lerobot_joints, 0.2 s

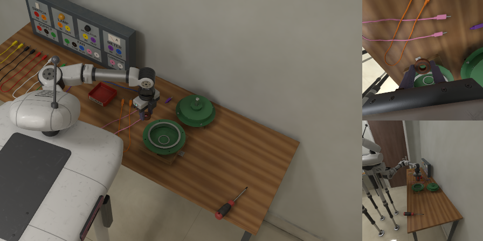R joints -45 104 82 117 74 90 42, 650 -115 114, -1 -1 -100, 91 -41 0, 38. Torso joints 553. Base. Camera -461 -525 1569, 61 14 -78, 32 -94 8
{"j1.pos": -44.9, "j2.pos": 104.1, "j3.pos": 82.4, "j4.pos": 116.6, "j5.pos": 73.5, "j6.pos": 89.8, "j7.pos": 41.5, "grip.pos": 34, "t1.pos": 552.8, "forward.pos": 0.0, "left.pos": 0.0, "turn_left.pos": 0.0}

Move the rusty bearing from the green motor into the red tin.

{"j1.pos": -51.5, "j2.pos": 102.8, "j3.pos": 82.5, "j4.pos": 114.2, "j5.pos": 74.9, "j6.pos": 91.2, "j7.pos": 50.4, "grip.pos": 0, "t1.pos": 552.8, "forward.pos": -0.1, "left.pos": 0.0, "turn_left.pos": 0.0}
